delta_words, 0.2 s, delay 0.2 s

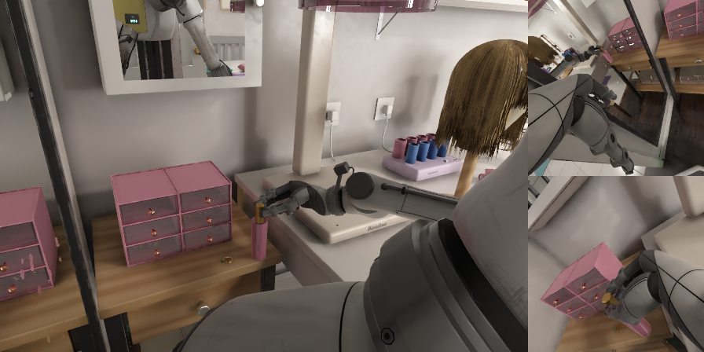R 9 369 645, -91 34 -23, -22 7 97, 15, tips 15 31 135, 26 63 136, 6 62 135, -11 46 60. L 6 226 105, 0 100 0, 95 0 -31, 104, tips 9 10 133, 25 -112 135, 7 -113 135, -11 -113 131. Camera 1198, 1 41 91, 100 -3 0

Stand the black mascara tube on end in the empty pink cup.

R right 9 up 29 away 3 open 19t499492500i500513499m500512500r501497507 L right 0 tipaway 0
